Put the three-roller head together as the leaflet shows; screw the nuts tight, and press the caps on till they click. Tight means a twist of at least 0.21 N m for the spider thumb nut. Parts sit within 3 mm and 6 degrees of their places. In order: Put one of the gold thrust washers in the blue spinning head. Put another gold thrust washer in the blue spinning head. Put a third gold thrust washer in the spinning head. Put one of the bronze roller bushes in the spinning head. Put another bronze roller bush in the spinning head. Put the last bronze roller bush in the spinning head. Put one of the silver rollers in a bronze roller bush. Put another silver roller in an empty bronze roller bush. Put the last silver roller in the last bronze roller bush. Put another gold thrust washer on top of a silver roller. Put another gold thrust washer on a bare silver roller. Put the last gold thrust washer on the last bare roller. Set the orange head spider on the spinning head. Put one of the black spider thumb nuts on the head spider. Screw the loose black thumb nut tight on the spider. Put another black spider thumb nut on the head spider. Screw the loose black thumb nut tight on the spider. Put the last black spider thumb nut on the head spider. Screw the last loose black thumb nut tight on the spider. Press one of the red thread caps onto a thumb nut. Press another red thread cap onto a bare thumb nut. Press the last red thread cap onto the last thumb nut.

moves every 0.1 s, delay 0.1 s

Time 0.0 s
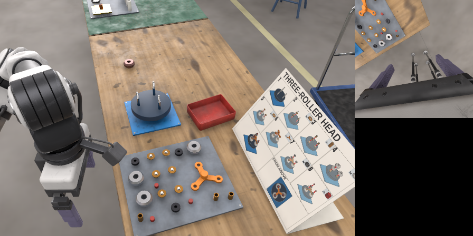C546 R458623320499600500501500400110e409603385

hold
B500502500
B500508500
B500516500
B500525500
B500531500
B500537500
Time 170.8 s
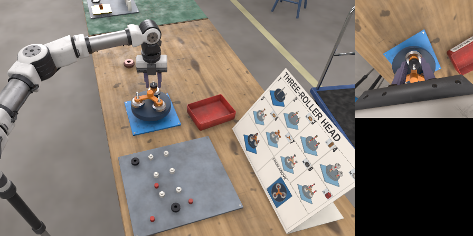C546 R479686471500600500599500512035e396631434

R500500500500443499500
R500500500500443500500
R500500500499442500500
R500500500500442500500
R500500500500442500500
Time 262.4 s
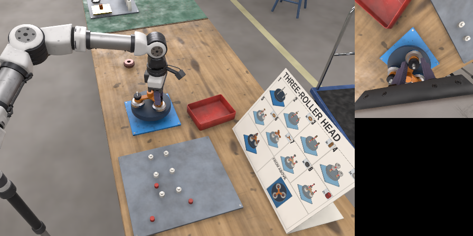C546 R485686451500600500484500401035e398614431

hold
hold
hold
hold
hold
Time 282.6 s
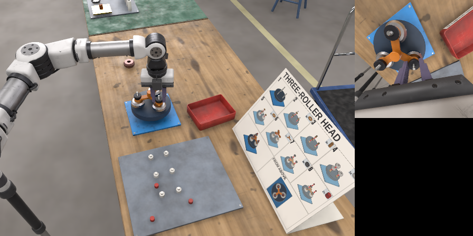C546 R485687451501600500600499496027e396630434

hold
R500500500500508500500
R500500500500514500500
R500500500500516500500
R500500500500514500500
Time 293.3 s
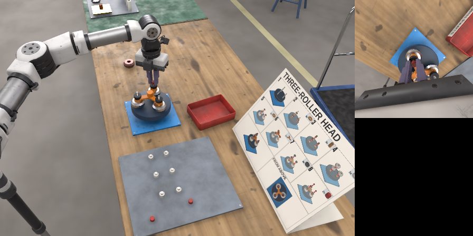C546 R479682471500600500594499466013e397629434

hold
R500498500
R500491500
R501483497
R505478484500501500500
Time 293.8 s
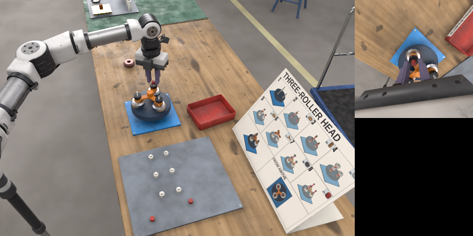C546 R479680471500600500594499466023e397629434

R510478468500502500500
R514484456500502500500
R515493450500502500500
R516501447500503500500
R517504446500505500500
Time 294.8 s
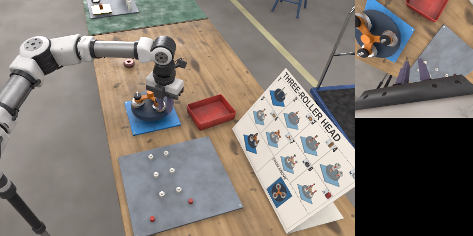C546 R492677426500600500589500454023e402624432

R516518449500509500500e522511496
R515519450499509500500
R515520450499509500500
R516520450500508500500
R516519449500508500500
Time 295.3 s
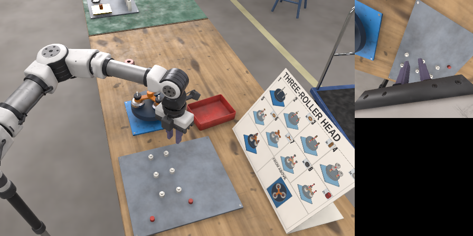C546 R500686401500600500581500441023e413629430

R516519449500507500500
R515519450500506500500
R515519450500505500500
R515519451499504500500
R514517457499503499500
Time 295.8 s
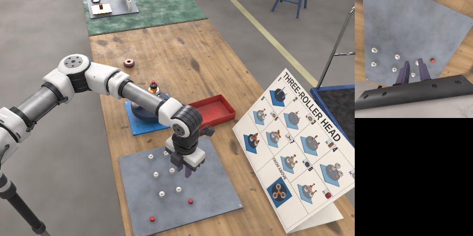C546 R507696375499600500574501433023e429633423

R512514464500502499500
R508510473500502500500
R505506482
R502503492
R501501498
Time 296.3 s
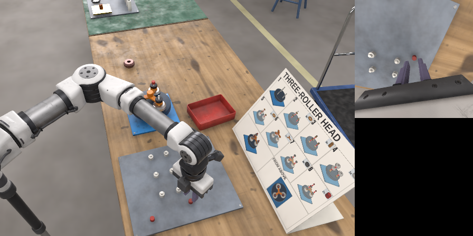C546 R512701361499600500572501430023e440636415

hold
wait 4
R500509500
R500519501
R500523501
R500518501
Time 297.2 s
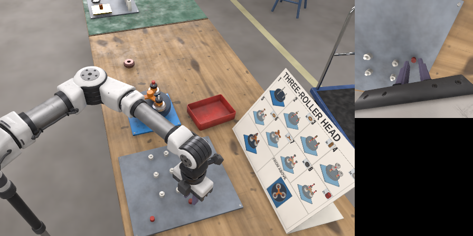C546 R512706361499600500572500430023e440638415

R500510500
R500504500
hold
R500500500500500499477
hold
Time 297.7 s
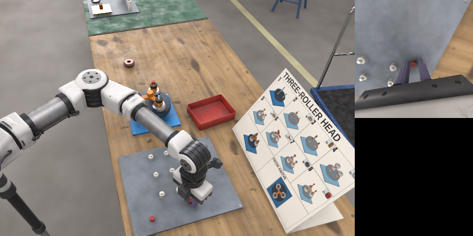C546 R512710361499600500572500430023e440640415

R500500500500500500500
hold
hold
hold
hold
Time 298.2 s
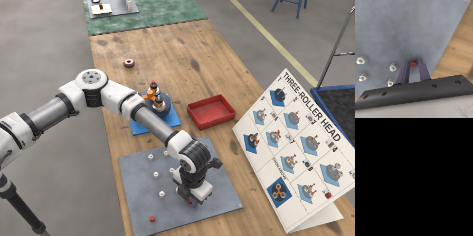C546 R512710361500600500572500430019e440640415

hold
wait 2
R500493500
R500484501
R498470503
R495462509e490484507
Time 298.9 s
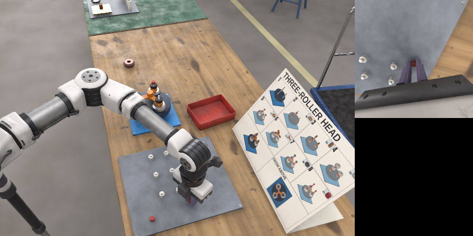C546 R512707361500600500572500430013e440639415

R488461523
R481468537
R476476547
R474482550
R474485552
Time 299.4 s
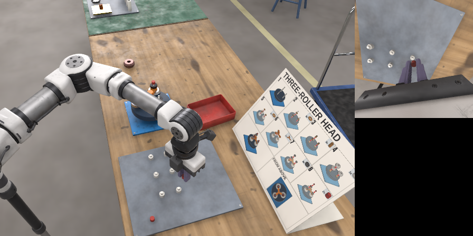C546 R505691374500600500572500430013e429631423

R474486553
R473486552
R474486552
R474486552
R474485552
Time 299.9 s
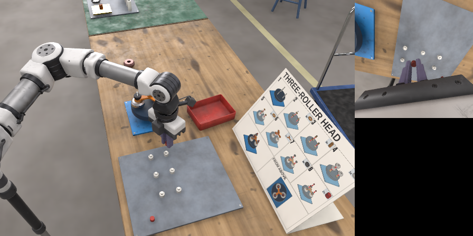C546 R492683400500600500572500430013e407628431

R473485552
R473486552
R474487552
R474488552
R473490553
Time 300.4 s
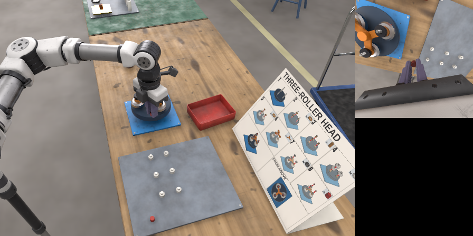C546 R479676426500600499572499430013e390626434

R473492552
R476495548
R480498541
R485500530
R490500519
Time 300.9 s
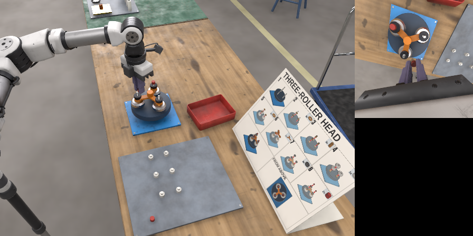C546 R467673451500600499572499430013e379626434

R495500509
hold
hold
hold
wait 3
R500508500
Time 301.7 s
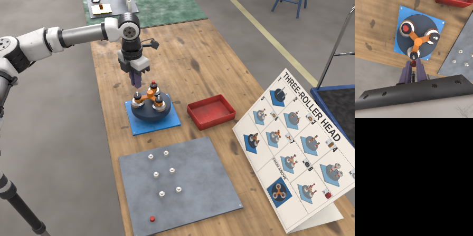C546 R465673456500600500572500430013e378626434

R500515500
R500518500
R500515500
R500511500
R500509500
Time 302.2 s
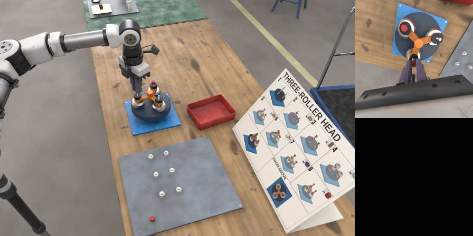C546 R465679456500600500572500430013e377629435

R500507500
R500507500
R500506500
R500506500
R500507500
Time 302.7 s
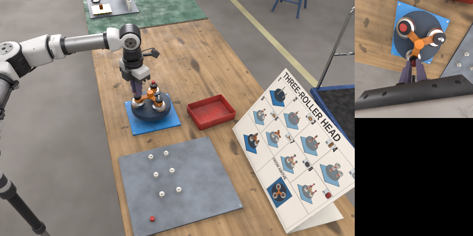C546 R465682456500600500572500430013e377630435

hold
hold
R500503500
R500500500500500500514
R500500500500500500510
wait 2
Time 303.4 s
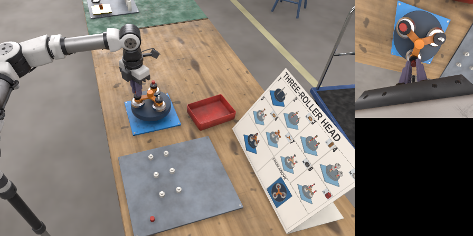C546 R465682456500600500572500430016e377630435

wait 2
R500498500
R500490500
R501482497
R504477482
R506479465
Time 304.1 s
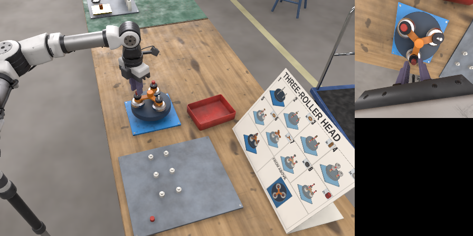C546 R465678455500600500572500430023e377628435

R509490451
R509502446
R510511443
R510514444
R510516444
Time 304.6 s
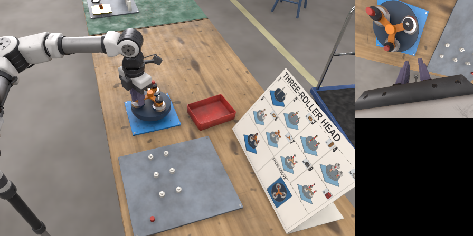C546 R468675433500600500572500430023e378625434

R510517445
R510517444e523508501
R510517445
R510517445
R510518445
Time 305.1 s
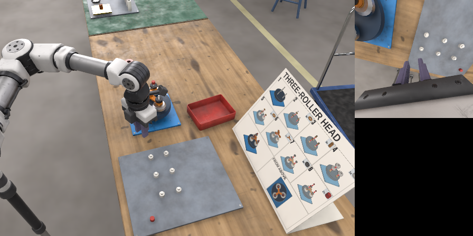C546 R473683405500600500572500430023e388628435

R510518444
R510517444
R509517445
R510517445
R510517445
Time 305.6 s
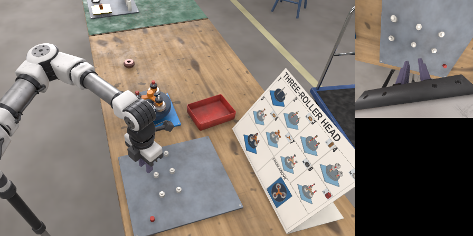C546 R478692377500600500572500430023e406630432

R510517445
R509515451
R507513458
R505509470
R503506480
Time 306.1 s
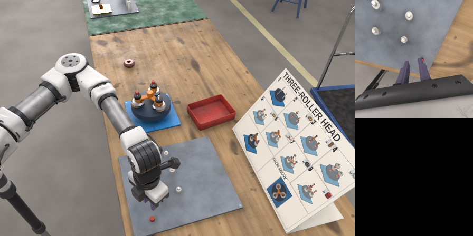C546 R482700352499600500572501430023e428633423

R502502490
R501501497
Re500505500
hold
hold
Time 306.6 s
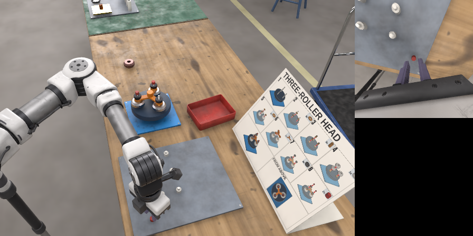C546 R483702347500600500572501430023e432635421

hold
hold
R500509500
R500519500
R500523500
R500518501
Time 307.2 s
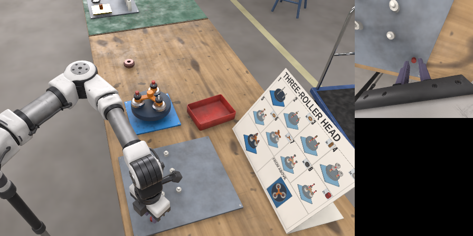C546 R483706347499600500572500430023e432637421

R500510501
R500504500
hold
R500500500500500500477
hold
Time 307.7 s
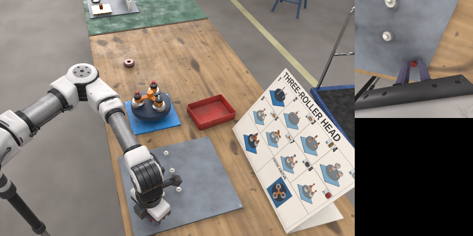C546 R483710347500600500572500430023e432639421

hold
hold
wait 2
R500493500
R500484500
R500471503
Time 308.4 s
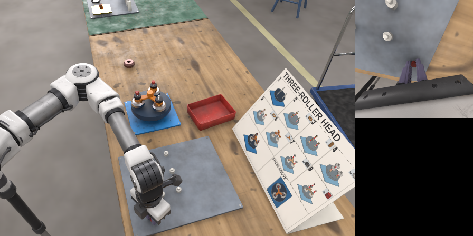C546 R483709347499600500572500430013e432639421

R499463509
R500462525
R500468540
R501476552
R500482556
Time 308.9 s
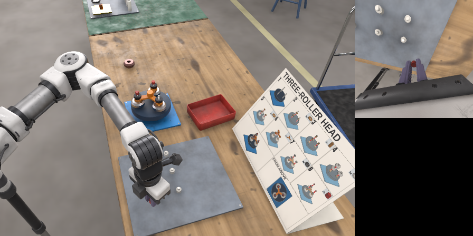C546 R483693356500600500572500430013e425630425

R500486558
R500486558e466501512
R501486558e470499509
R501486558e473499507
R501486558e476496505
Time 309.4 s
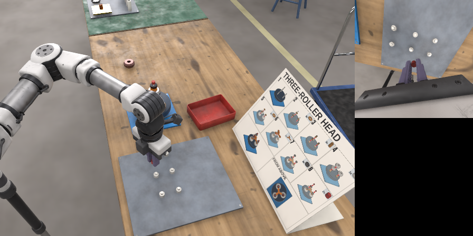C546 R483685384500600499572500430013e407629432

R500486557
R500486557
R500486557
R501487558
R501487558
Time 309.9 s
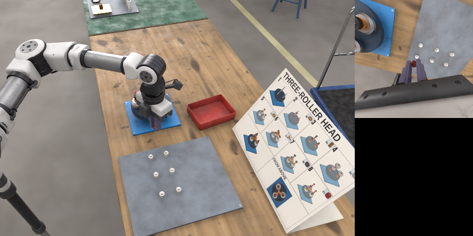C546 R484678413500600499572500430013e396627434

R500489558
R500491557
R501494552
R501497545
R501499532
